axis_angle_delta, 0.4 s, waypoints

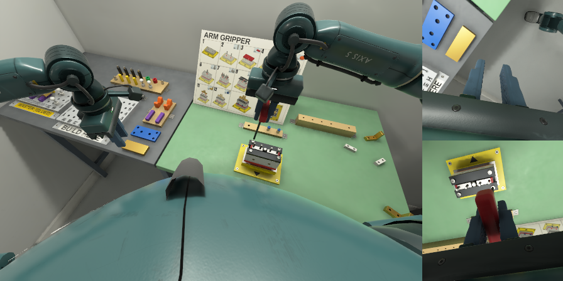R 398 -179 227, -1 1 -100, 40 91 0, 17. L 399 211 182, 0 0 -100, -100 -1 0, 24. Base. Head -6 55. Camera 101 -8 558, 57 -6 -82, -11 -99 0

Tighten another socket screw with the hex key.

right position: 0.5 -0.3 -1.3; rotation: 0.00 0.00 1.00 16.9; gripper: 0.0
left position: 0.0 0.0 0.0; rotation: -0.39 0.19 0.90 0.3
base: 0.0 0.0 0.0
head: 0.0 -0.1
